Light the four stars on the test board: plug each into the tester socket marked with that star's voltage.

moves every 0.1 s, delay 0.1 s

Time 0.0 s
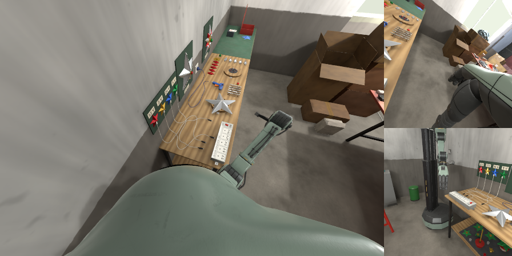C555 R617667358500600501577499564115t519487648i527625649m505626650r484626645e539646281

hold
Rm500498500
Ri497500500m500477498r500488501
Ri495500500m501448482r500451492
Ri493500499m502436455r502430465
Rm502454450r503441438
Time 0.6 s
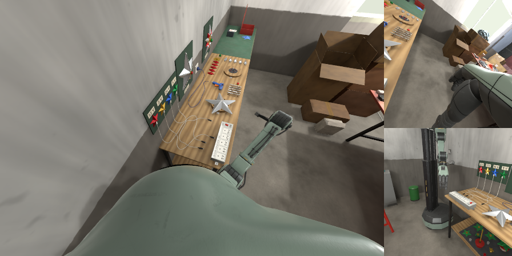C555 R617667358500600501577499564086t519487647i521622649m506562618r484562623e539646281

Rm502481465r503473445
hold
Rm500498492r500500491
Ri500501500m500500494
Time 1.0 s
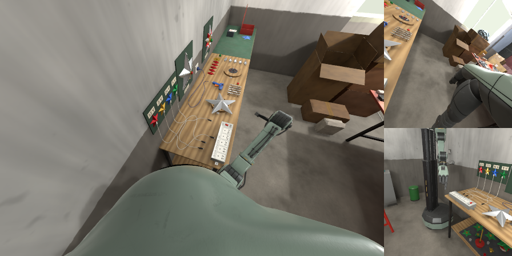C555 R617667358500600501577499564080t520487647i520621650m508552594r486548580e539647281

R495501502500498500500t500503501i500497500m500500496
R487502506500496500500t500507501i500494500
R475503511500493500500t500510501i500491500
R462504515499489499500t500511500i500490500
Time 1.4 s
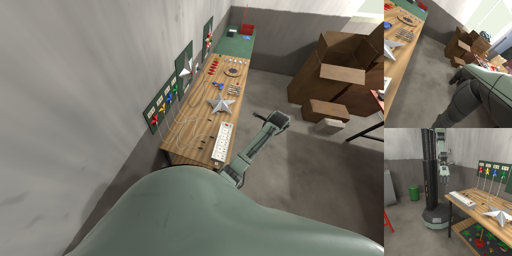C555 R611668360500600501573499568070t520494649i520614650m508553590r487548580e537648281

R453505517499486499500t500510500i500490500
R449505517499484499500t500510500i500490498
R448505516500484500500t500510500i500490492
R447505513500484500500t500510495i501490486
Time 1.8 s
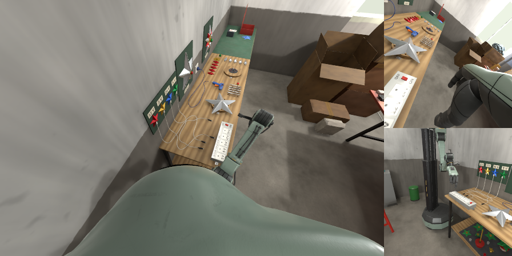C555 R587671368502600500554499584047t520509649i520597645m508553590r487548580e528652280

R446504510500483500500t501511488i502491483
R446503508500483499500t501510484i502491489
R445503506500483499500t501507487i501491495
R444504504500483499500t501507491i501490499
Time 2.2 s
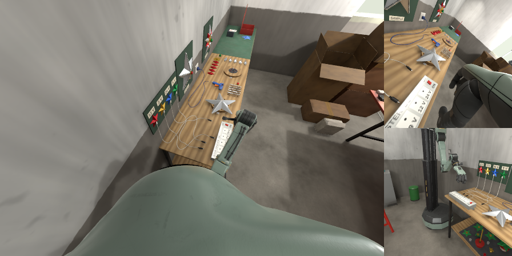C555 R566672371504600500533498594030t521521633i522587631m508553590r487548580e518656276

R445503501500483499500t501508496i501495500
R445502499500483500500t501510498i501495500
R445501496501482500500i500496500
R446501493501482499500t500504500i500496500
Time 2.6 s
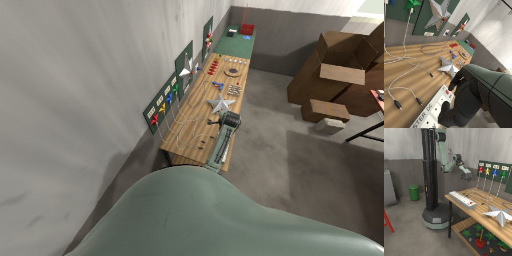C555 R538673370507600503504497600014t522532629i523578631m508552590r487548580e510659271

R446501490501482499500t500501500
R446500488501481499500t500501500
R447499485501481499500t500503500
R448499483501481499500t500501499i500498499
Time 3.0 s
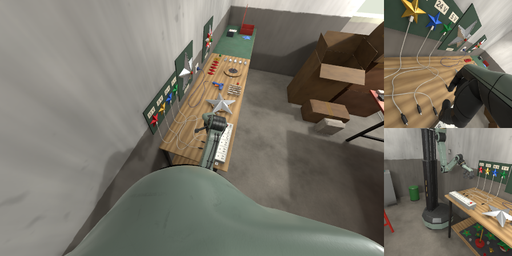C555 R518673366508599506479496598012t522533629i523577631m508552590r487548580e504662263

R449498481501481499500t500505497i501494497m500500497r500501497
R450498478502481499500t500500499i500499500m500501500r500501500
R453497476502481499500t500501501i500502501m500500501r500500501
R455497474502482499500
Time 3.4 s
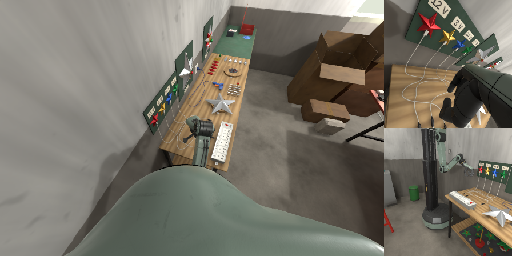C555 R494672355509599513449494586010t522536629i524576630m508553589r487549579e499663254

R457496472502482499500
R458495470502481499500
R461495470503481499500
R465495470503482499500
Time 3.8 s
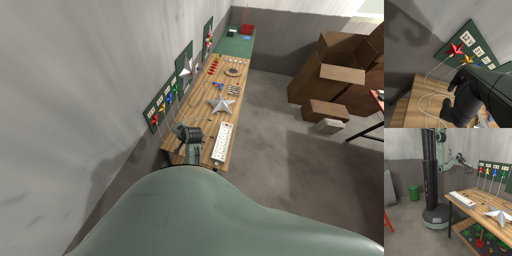C555 R476670342508598519427492568010t522536629i524577631m508552590r487548580e497664245

R473495474502486500500
R482497482501490500500
R490499490500494501500
hold
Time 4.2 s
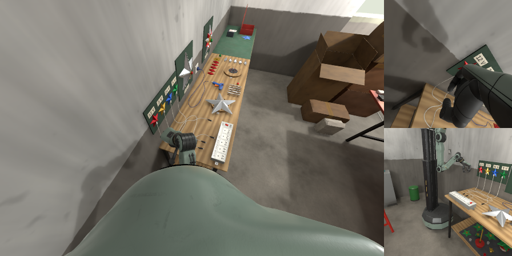C555 R469668336506597522419491558010t522536629i524577631m508552590r487548580e497664239

hold
hold
hold
B500500499
B500500496
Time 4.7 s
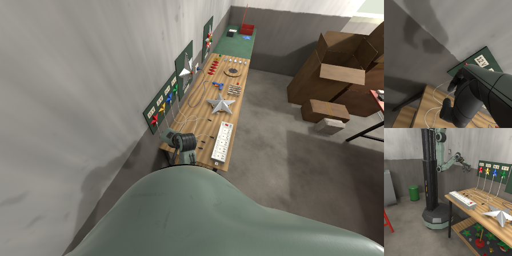C555 R469668335505597522419491558010t522536629i524577631m508552590r487548580e497664240

B500500492
B500500488
B500500484
B500500481
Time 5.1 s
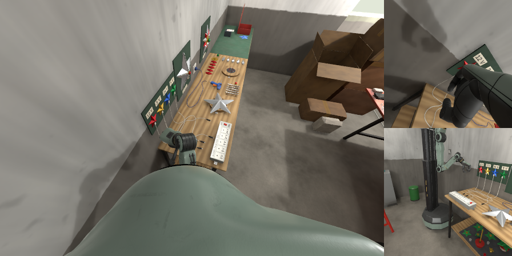C555 R469668335505597522419491558010t522536629i524577631m508552590r487548580e498664240

B500500477
B500500473
B500500470
B500500467
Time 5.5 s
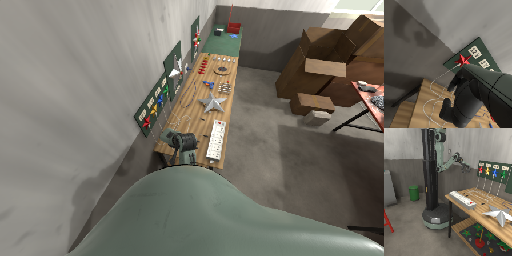C555 R469668335505597522419491558010t522536629i524577631m508552590r487548580e498664240

B500500463
B500500460
R501500500 B500500457
B500500454
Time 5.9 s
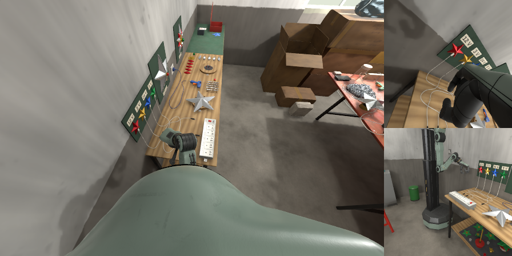C555 R469668335505597522419491558010t522536629i524577631m508552590r487548580e497664240

B500500451
B500500448
B500500445
B500500443
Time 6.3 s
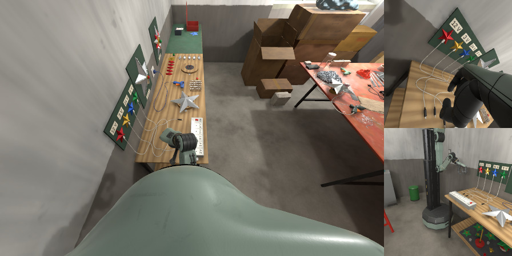C555 R469668335505597522419491558010t522536629i524577631m508552590r487548580e497664240

B500500441
B500500439
B500500437
B500500436
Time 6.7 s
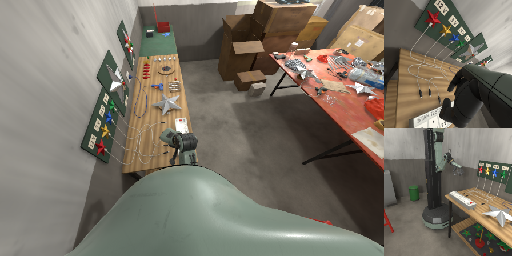C555 R469668335505598522419491558010t522536629i524577631m508552590r487548580e498664240

B500500434
B500500432
B500500431
B500500430
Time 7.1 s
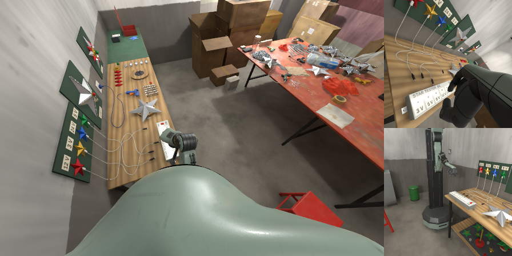C555 R469668335505598522419491558010t522536629i524577631m508552590r487548580e498664240

B500500429
B500500429
B500500429
B500500428
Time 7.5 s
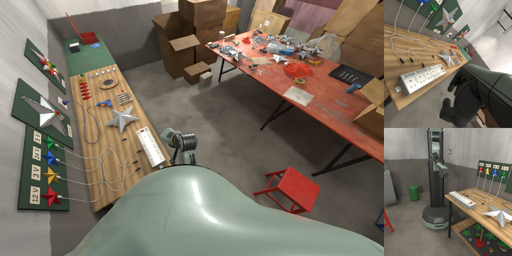C555 R469668335505598522419491558010t522536629i524577631m508552590r487548580e497664240

B500500428
B500500429
B500500430
B500500430
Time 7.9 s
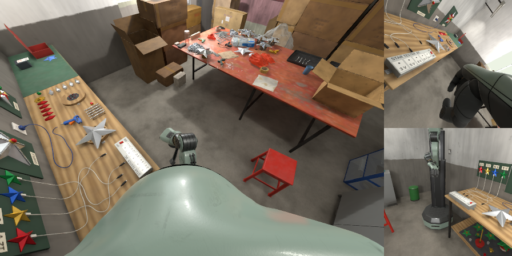C555 R469668335505598522419491558010t522536629i524577631m508552590r487548580e497664240

B500500430
B500500431
B500500434
B500500435
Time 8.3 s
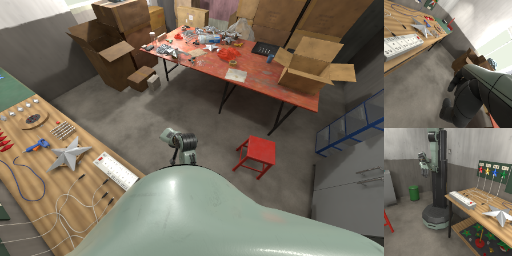C555 R469668335505598522419491558010t522536629i524577631m508552590r487548580e497664240

B500500436
B500500438
B500500440
B500500442
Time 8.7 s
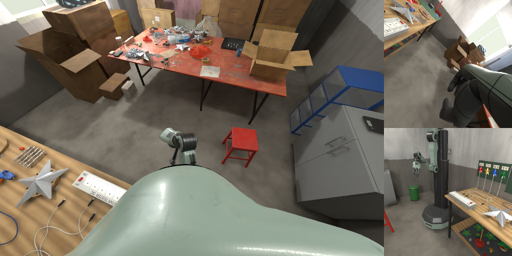C555 R469668335505598522419491558010t522536629i524577631m508552590r487548580e498664240

B500500445
B500500448
B500500450
B500500453
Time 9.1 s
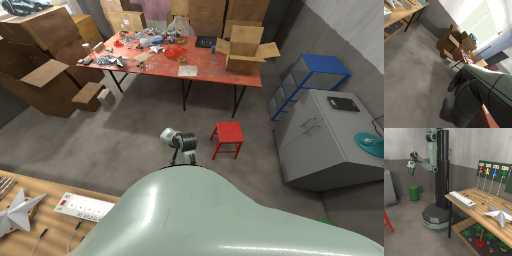C555 R469668335505598522419491558010t522536629i524577631m508552590r487548580e498664240

B500500456
B500500459
B500500462
B500500465
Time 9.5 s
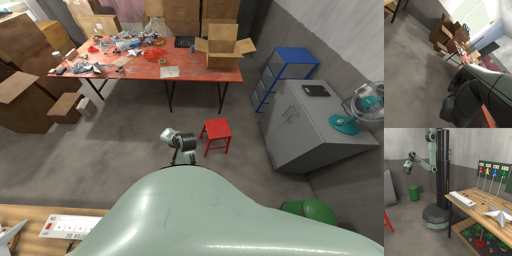C555 R469668335505598522419491558010t522536629i524577631m508552590r487548580e497664240

B500500469
B500500472
B500500476
R499500500 B500500479
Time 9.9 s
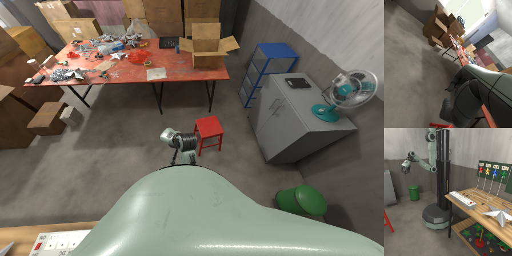C555 R469668335505598522419491558010t522536629i524577631m508552590r487548580e497664240

B500500483
B500500487
B500500491
B500500495
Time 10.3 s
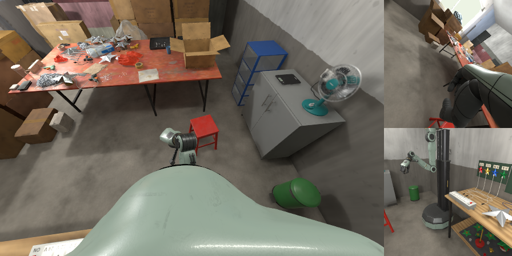C555 R469668335505597522419491558010t522536629i524577631m508552590r487548580e497664240

hold
hold
hold
B501500501
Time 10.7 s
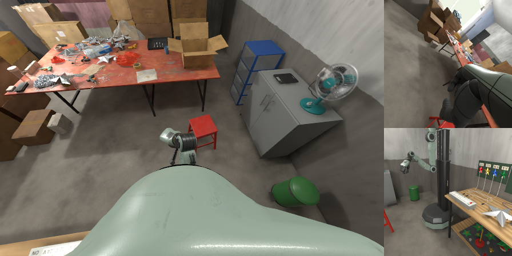C555 R469668335505597522419491558010t522536629i524577631m508552590r487548580e497664240

B505500504
B509500509
B513500514
B518500518
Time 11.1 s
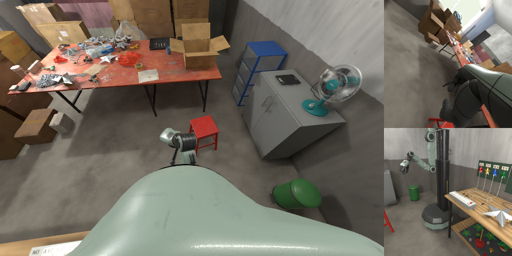C555 R469668336505597522419491558010t522536629i524577631m508552590r487548580e497664240

B522500521
B526501525
B530501529
B534501531
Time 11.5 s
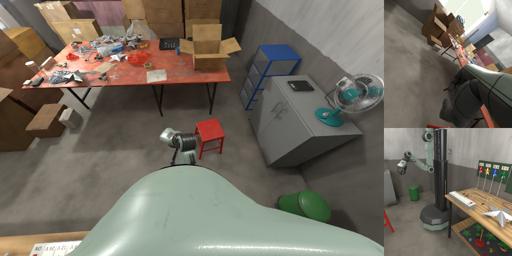C555 R469668336505597522419491558010t522536629i524577631m508552590r487548580e497664240

R499500501 B537501534
B541501539
R499500500 B544502543
B547502546
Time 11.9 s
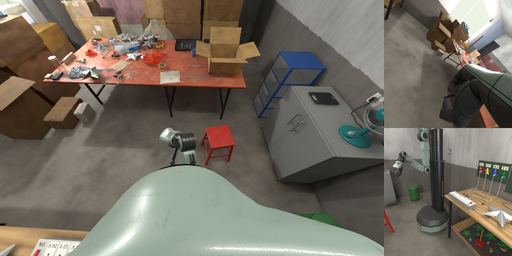C555 R468668335505597522419491558010t522536629i524577631m508552590r487548580e498664237

B550502547
B553503549
B556503553
B558503554
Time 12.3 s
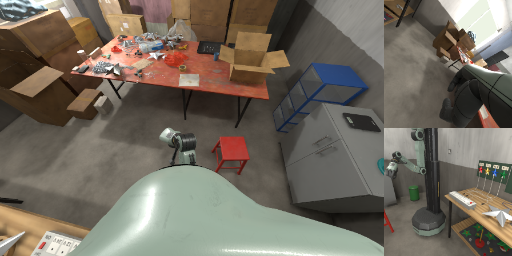C555 R468668335505597522419491558010t522536629i524577631m508552590r487548580e497664240

B560503556
B561504558
B563504560
B564504560
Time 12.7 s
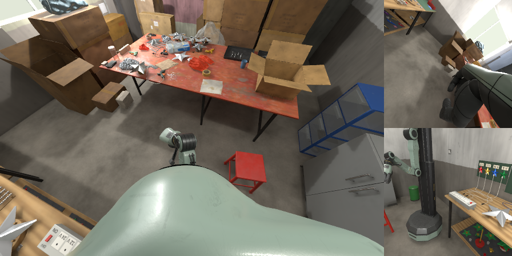C555 R468668335505597522419491558010t522536629i524577631m508552590r487548580e497664240

B565504560
B566504562
B567504563
B567504563
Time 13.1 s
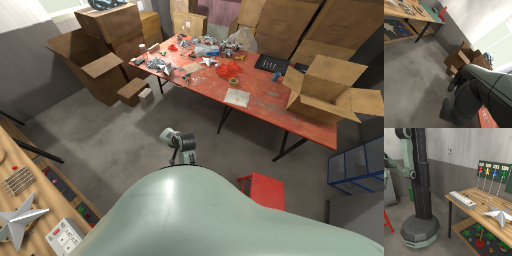C555 R468668335505598522419491558010t522536629i524577631m508552590r487548580e498664236

B567504563
B566504562
B566504562
B565504561
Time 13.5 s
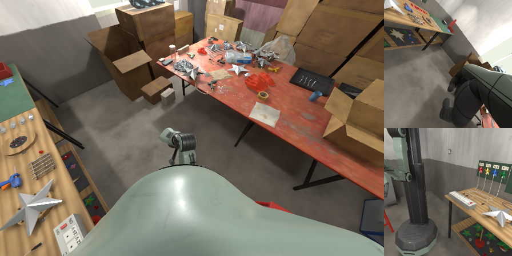C555 R468668335505598522419491558010t522536629i524577631m508552590r487548580e497664239

B564504560
B562504558
B560504556
B558504554
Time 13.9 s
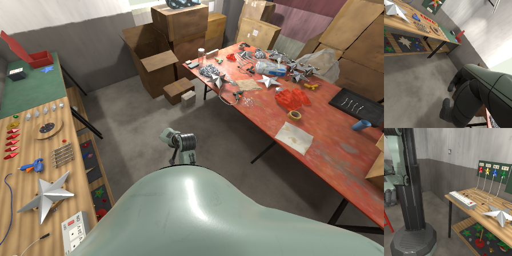C555 R468668335505598522419491558010t522536629i524577631m508552590r487548580e497664239

B556504552
B554503549
B551503545
B548503544
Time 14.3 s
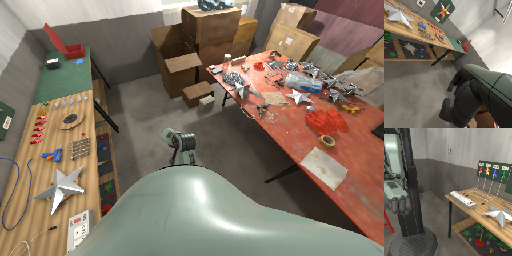C555 R468668335505598522419491558010t522536629i524577631m508552590r487548580e497664239

R500500499 B545503541
B542502536
B538502531
B534502529
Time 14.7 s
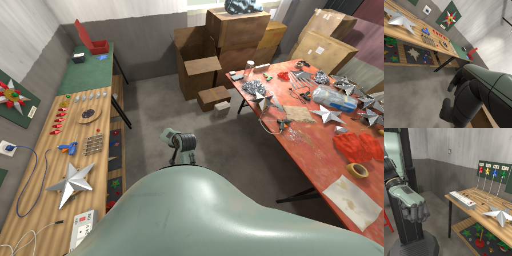C555 R468669335505598522419491558010t522536629i524577631m508552590r487548580e497664239

B531501525
B527501520
B523501517
R501500500 B518501514
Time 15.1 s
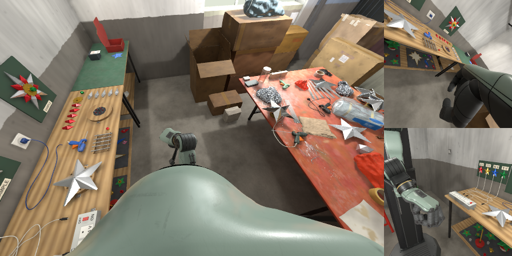C555 R468669335505598522419491558010t522536629i524577631m508552590r487548580e497664239

B514501510
R501499499 B511501508
B507501505
hold
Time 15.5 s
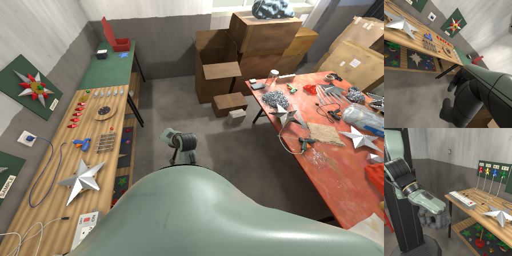C555 R469669335505598522419491558010t522536629i524577631m508552590r487548580e497664239

B501501504
B503501510
B505501516
B507501520
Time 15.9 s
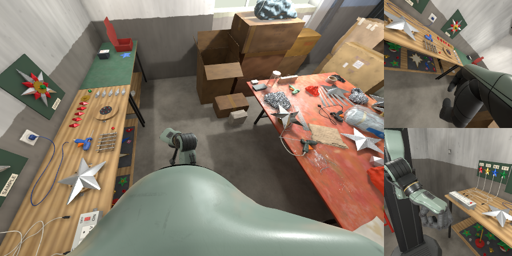C555 R469668336505597522419491558010t522536629i524577631m508552590r487548580e497664240

B509501523
R499500500 B512501527
B514501531
B515501534
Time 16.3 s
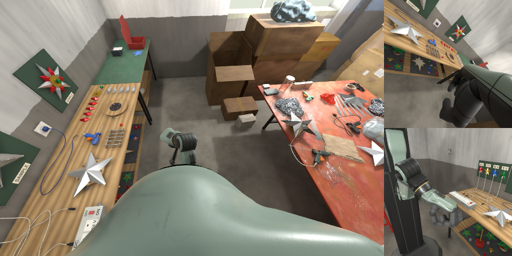C555 R468668336505597522419491558010t522536629i524577631m508552590r487548580e498664239

B516501538
B518501543
B520501547
R499500500 B521501549
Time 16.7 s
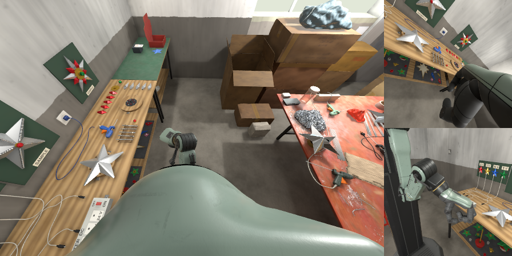C555 R468668336505597522419491558010t522536629i524577631m508552590r487548580e497664240

B522501552
B524501555
B525502558
B525502560
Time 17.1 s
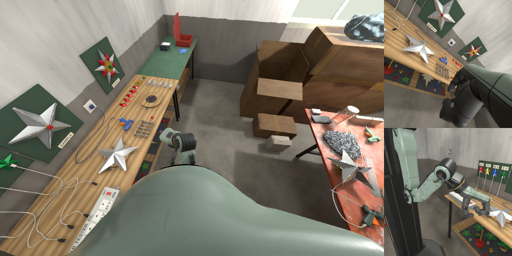C555 R468668335505597522419491558010t522536629i524577631m508552590r487548580e498664238

B526502560
B527502561
B527502562
B527501563
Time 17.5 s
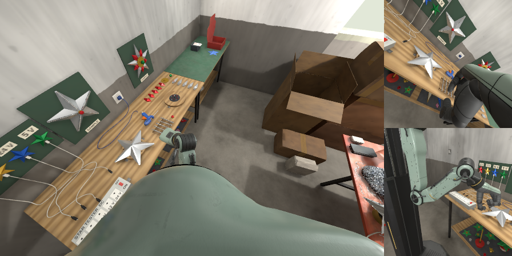C555 R468668335505597522419491558010t522536629i524577631m508552590r487548580e497664239

B527501563
B527502565
B526502565
B526501562
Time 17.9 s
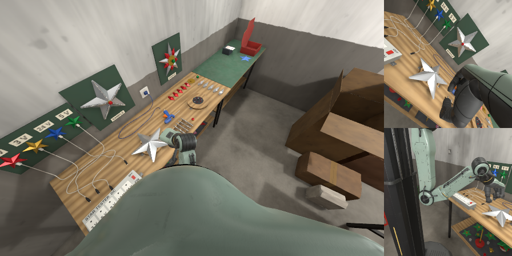C555 R468668335505598522419491558010t522536629i524577631m508552590r487548580e497664239

B526501560
B525501561
B524501560
B523501557
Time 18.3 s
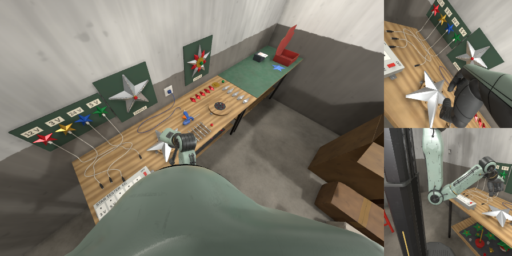C555 R468668335505598522419491558010t522536629i524577631m508552590r487548580e497664239

B522501555
B521501552
B520501549
B518501544
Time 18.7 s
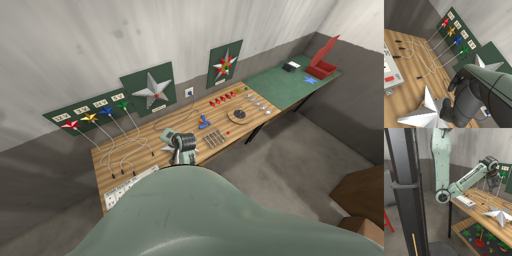C555 R468668335505597522419491558010t522536629i524577631m508552590r487548580e497664239

B516501541
B514501537
B512501532
B511501528
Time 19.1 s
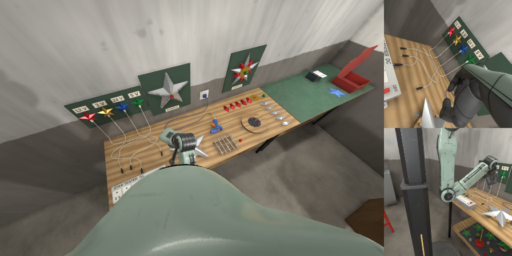C555 R468668335505597522419491558010t522536629i524577631m508552590r487548580e497664239

R501500500 B509501524
B507501518
R501500500 B504500513
B502500509
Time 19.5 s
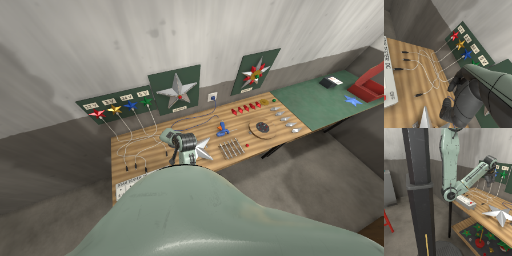C555 R469669335505598522419491558010t522536629i524577631m508552590r487548580e498664239

hold
hold
hold
R498505502498498500500 B500500500
